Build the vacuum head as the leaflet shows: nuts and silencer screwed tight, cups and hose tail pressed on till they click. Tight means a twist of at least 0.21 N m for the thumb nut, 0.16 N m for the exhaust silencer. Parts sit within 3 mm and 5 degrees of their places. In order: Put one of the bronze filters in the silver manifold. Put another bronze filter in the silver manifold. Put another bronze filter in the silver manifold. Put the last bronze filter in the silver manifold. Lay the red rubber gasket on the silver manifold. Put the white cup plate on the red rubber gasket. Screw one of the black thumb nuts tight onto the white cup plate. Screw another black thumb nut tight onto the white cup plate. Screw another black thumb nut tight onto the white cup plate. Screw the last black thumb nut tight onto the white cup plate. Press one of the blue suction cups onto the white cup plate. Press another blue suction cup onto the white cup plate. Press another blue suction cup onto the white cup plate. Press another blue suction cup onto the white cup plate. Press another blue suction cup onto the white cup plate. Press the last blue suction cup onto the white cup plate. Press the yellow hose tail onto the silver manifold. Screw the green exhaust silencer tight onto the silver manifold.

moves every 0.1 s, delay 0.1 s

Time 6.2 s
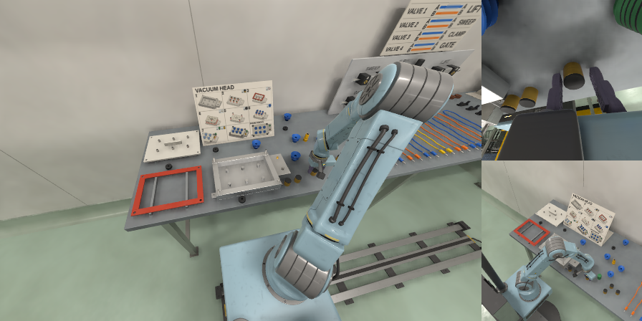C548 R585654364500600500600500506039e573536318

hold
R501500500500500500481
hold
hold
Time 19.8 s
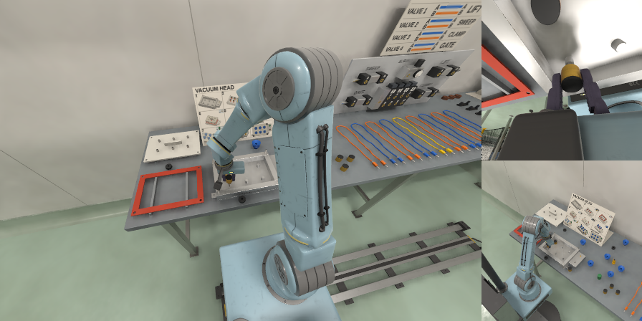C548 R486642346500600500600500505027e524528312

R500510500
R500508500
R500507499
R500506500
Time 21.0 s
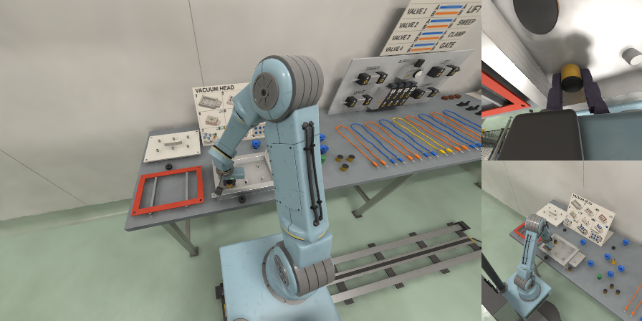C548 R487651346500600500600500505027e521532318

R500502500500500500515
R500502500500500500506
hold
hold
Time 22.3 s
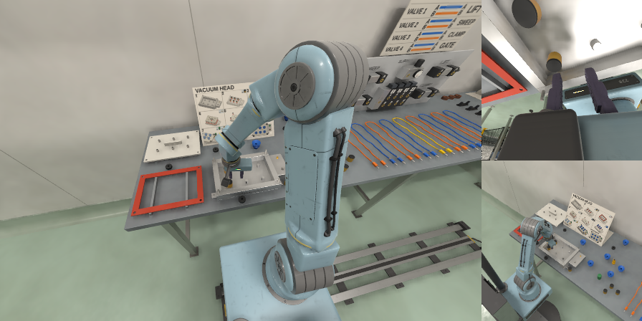C548 R498636347500600500600500504033e532524305

R551494503
R551496503500501500500
R552497504
R551497503500501499500
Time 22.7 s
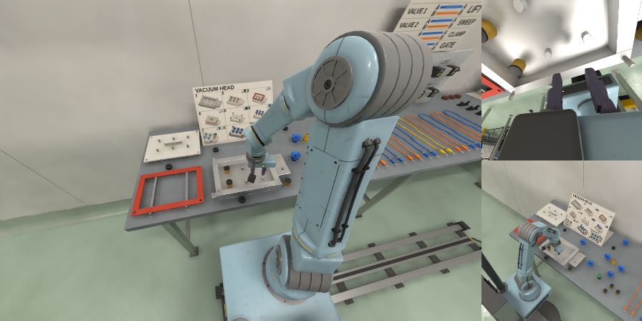C548 R521634348499600500600501503033e541521299

R552497503500501499500
R550501503500501500500
R549508503500502500500
R541517503
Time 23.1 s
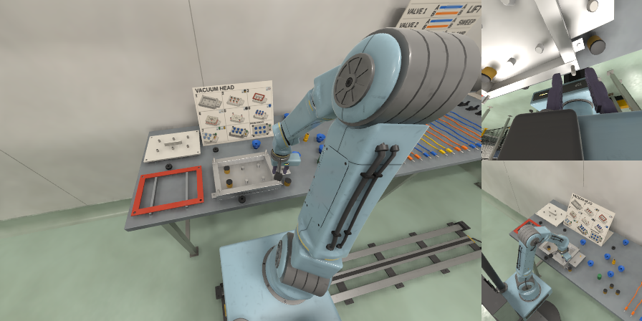C548 R543635349499600500600501501033e548521298

R526524502
R513524501
R505517500
R501509500
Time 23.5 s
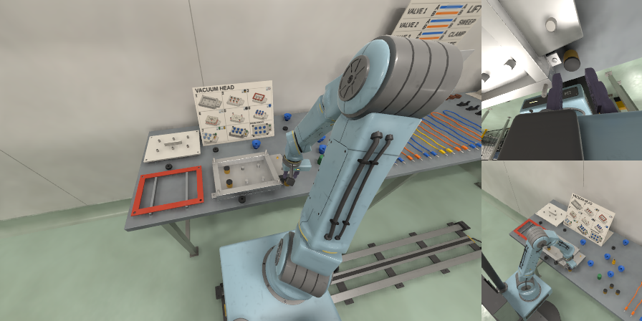C548 R551644350500600500600500501033e552524306

R499505500e503502504
R500503500e503502502
Re501501501
hold
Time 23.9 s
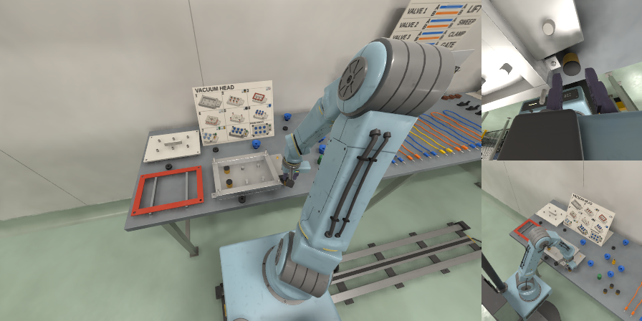C548 R551645350500600500600500500033e553525307

hold
R500510500
R500520500
R500520500
R500513499
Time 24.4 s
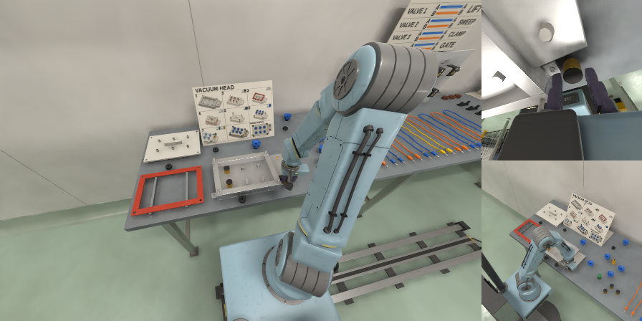C548 R551652349500600500600500500033e554528313

R501506499
R502503500
hold
hold
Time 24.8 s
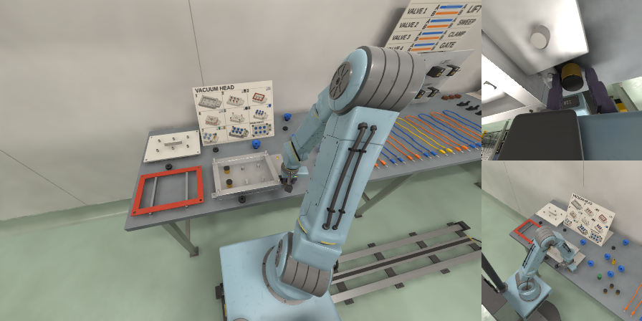C548 R551654349500600500600500500033e554529315

R500499500500501500487
hold
hold
hold
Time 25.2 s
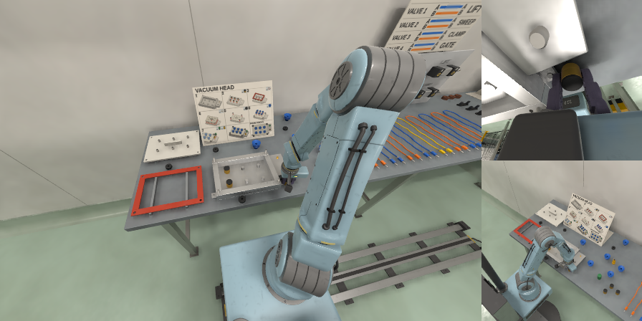C548 R552653349500600500600500499027e554529315

hold
hold
R500500500500500500490
hold
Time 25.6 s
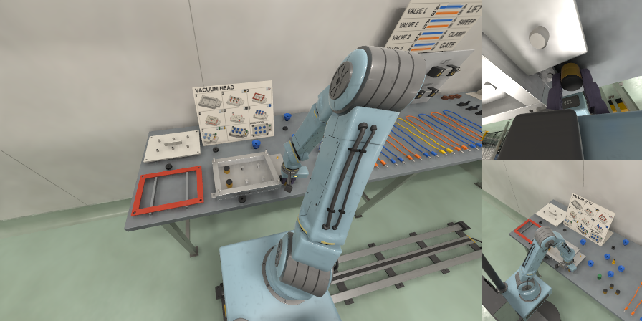C548 R552653349500600500600500500027e554529315

hold
hold
hold
R500491500
R499480501
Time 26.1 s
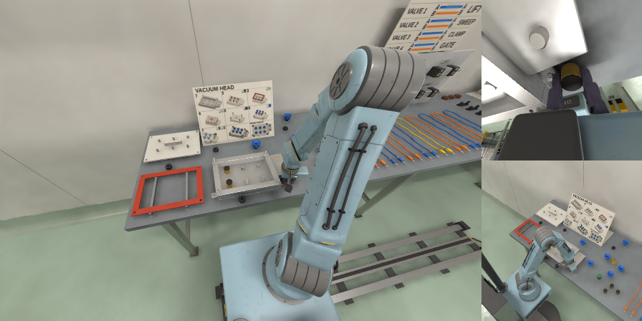C548 R551652349500600500600500500026e554528313

R495469502
R487462505
R475465509
R465474514
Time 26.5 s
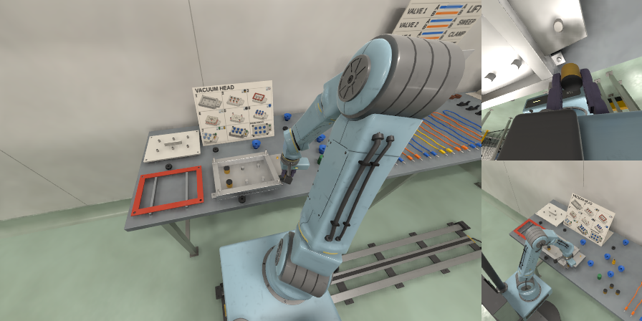C548 R545637352500600500600500499026e549522302

R459486517
R455493517
R454499518
R453501518
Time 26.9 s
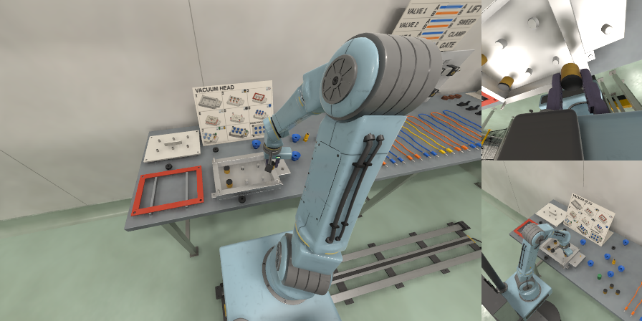C548 R527633359500600500600500499026e543524305

R454503518
R455504517e486511524
R458510516
R465515514
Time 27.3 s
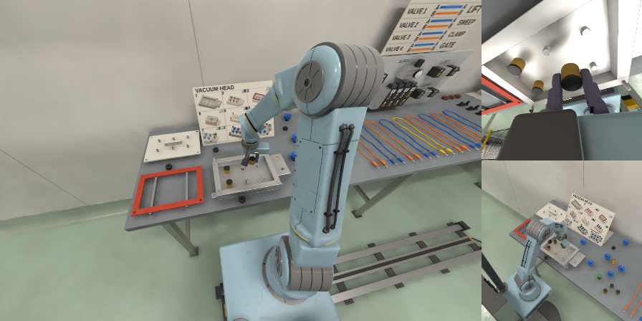C548 R507636367500600500600500499026e536529316

R479516509
R492514503
R499509500
R500505500
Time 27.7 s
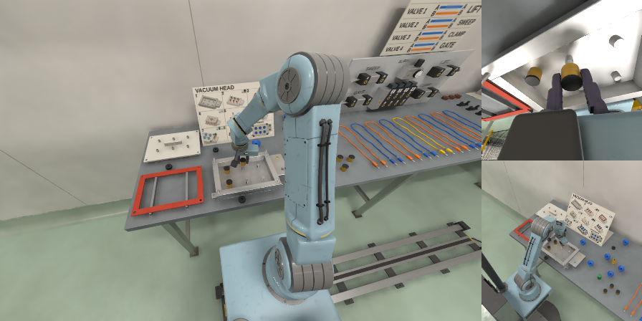C548 R501642369500600500600500500026e533532321

R500502500
R500501500
hold
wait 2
R500504499
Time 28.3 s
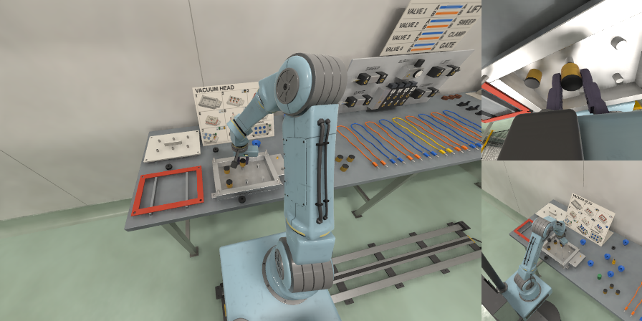C548 R501642369500600500600500499026e532533322

R501508499
R501508499
R500506499
R499505500
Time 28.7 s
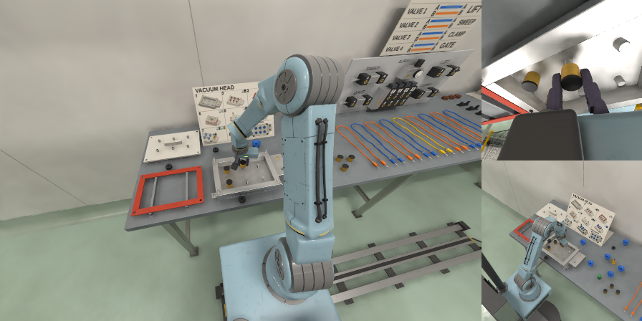C548 R501645369500600500600500500026e532534324

R500506500
R500507500
R500507500
R500507500
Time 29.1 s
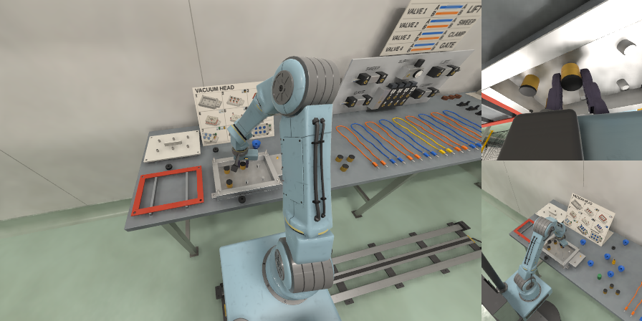C548 R501648369500600500600500500026e531535326

R500507500
R500505500
R500503500
hold
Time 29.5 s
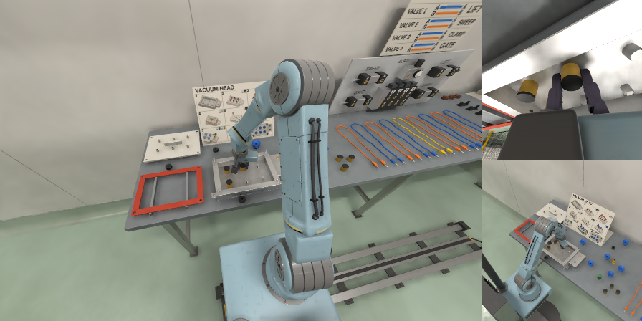C548 R501651369500600500600500499026e530536327

R500502500
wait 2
R500502500500500500514
R500502500500500500507
hold
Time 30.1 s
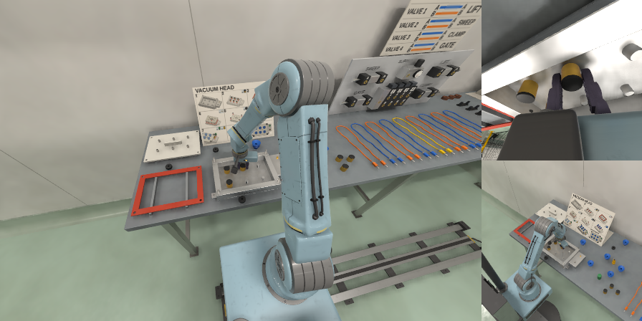C548 R501651369500600500600500499034e530536327

hold
hold
R498499500
R498493500
R499483500
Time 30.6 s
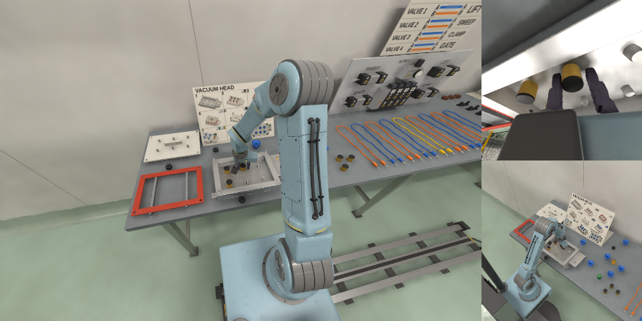C548 R501651369500600500600500499034e530536327

R509475500
R525473501
R540478501
R549488501
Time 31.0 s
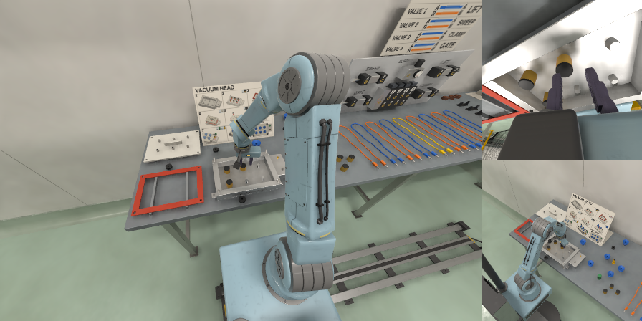C548 R508640369500600500600500499034e537530319

R553495501
R554498501
R554499501
R555499501
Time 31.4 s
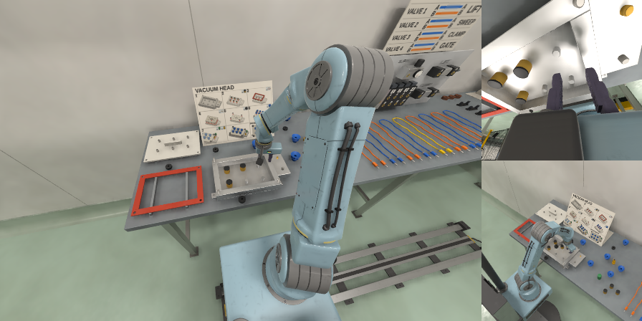C548 R528638369500600500600500499034e545528315

R554499501e526501494
R555499501e527502495
R554500501500500500505
R553500501
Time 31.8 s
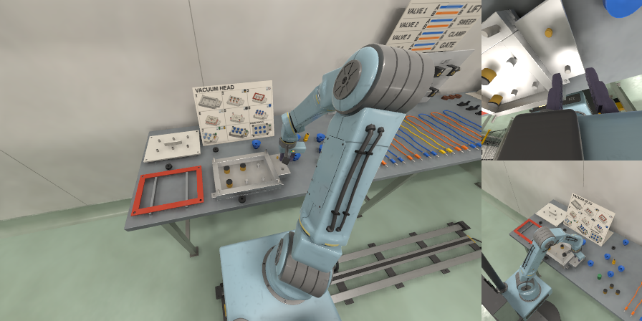C548 R552637370500600500600500500034e556528313

R555499500
R554499500
R555499501
R555500501
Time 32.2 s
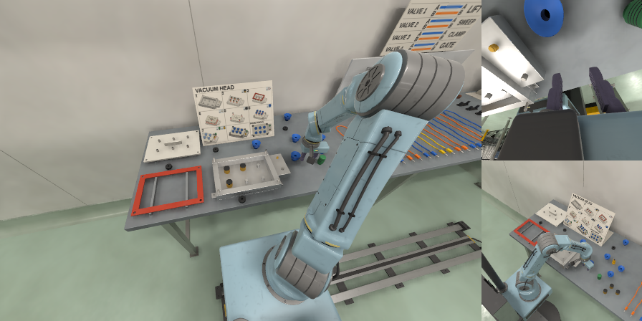C548 R579637370499600500600501500039e570531312

R554500501
R555499501
R555500501
R555502501e529514500
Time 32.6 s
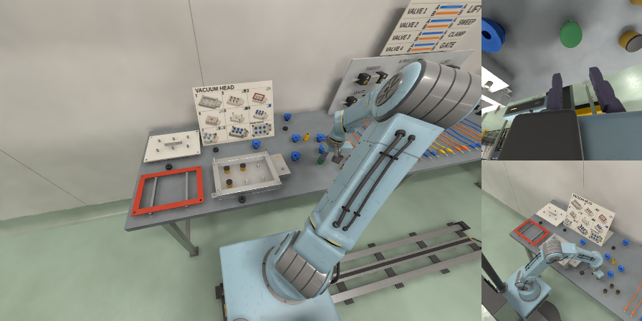C548 R603637370500600500600500500039e581536312

R548508500e528516501
R540514500e524517504
R526517500e518515506
R511515501
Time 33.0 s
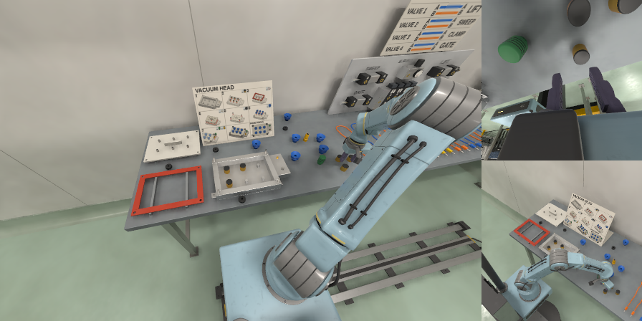C548 R623641370499600499600501500039e591543314

R502510500
R499506500
R500503500
hold
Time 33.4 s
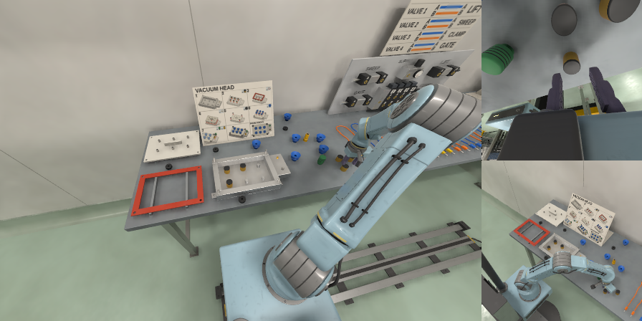C548 R624645371500600500600500500039e593544315

R500500500
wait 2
R500510500
R500520500
R500520500
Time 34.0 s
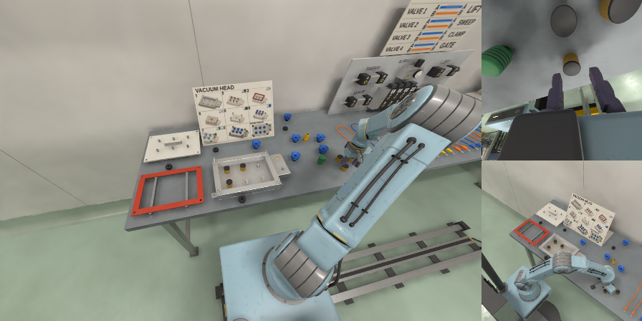C548 R624647371500600500600500500039e593545316

R500513500501500499500
R501506500
R501503500
hold
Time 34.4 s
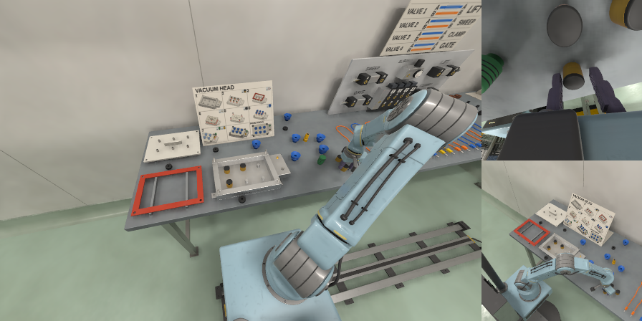C548 R624653371500600500600500500039e595548317

hold
R500500500500500500481
R501500500
hold
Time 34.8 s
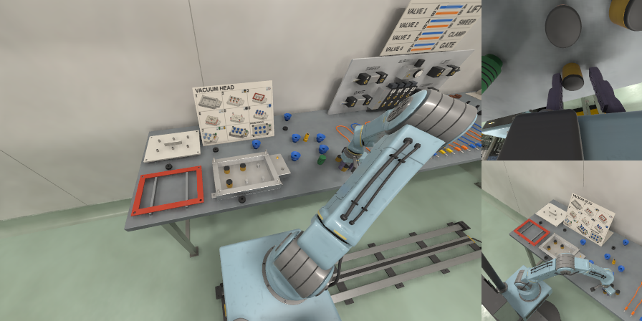C548 R624653371500600500600500500036e595548317

hold
hold
hold
R500500500500500500490
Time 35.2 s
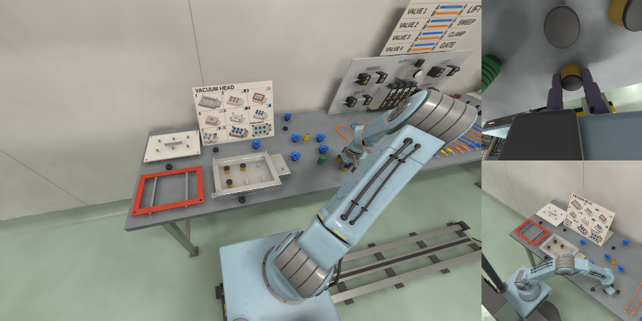C548 R625653371500600500600500500027e595548317

hold
hold
hold
hold
R499490500
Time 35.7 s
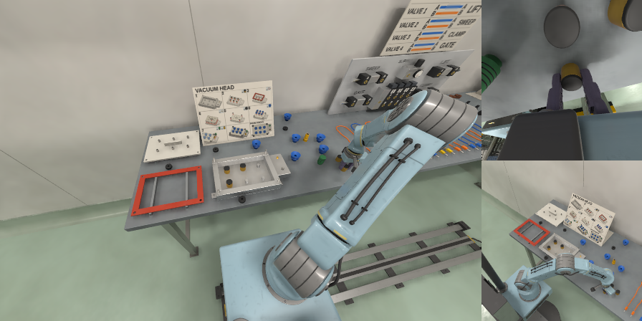C548 R625653371500600500600500500026e595548317

R495481499
R481477496
R466479494
R455484493
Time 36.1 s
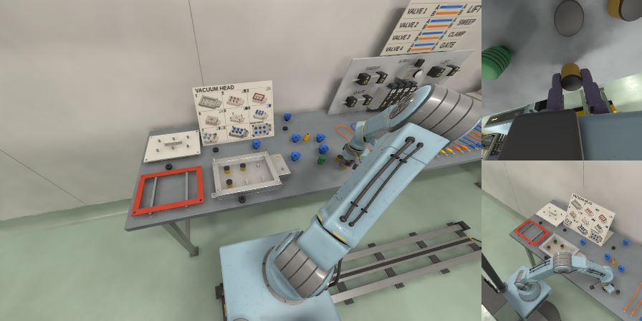C548 R619646369501600501600499500026e588541314

R451490492
R450494492
R451495492
R450496492
